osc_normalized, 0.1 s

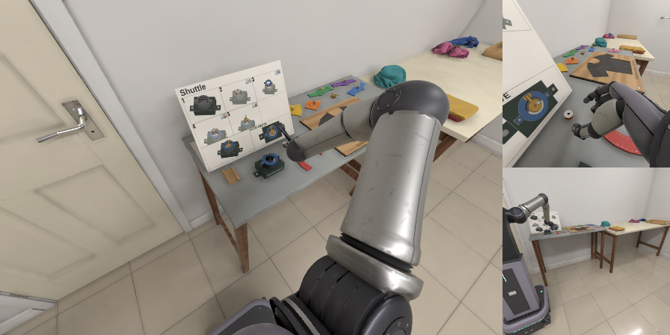R 517 -479 878, 71 -2 -70, -2 -100 0, 26, tips 6 14 103, 13 68 105, 5 36 63, -8 34 56. Base. Camera 116 -48 1394, 55 -34 -76, -53 -85 0

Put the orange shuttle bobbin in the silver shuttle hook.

[0.006, -0.017, -0.039, -0.013, 0.014, 0.047, 0.33, 0.001, -0.014, 0.004, 0.000, 0.000, 0.000, 0.000, 0.000, 0.000, 0.000, 0.000, 0.000, 0.000, 0.000, 0.000]
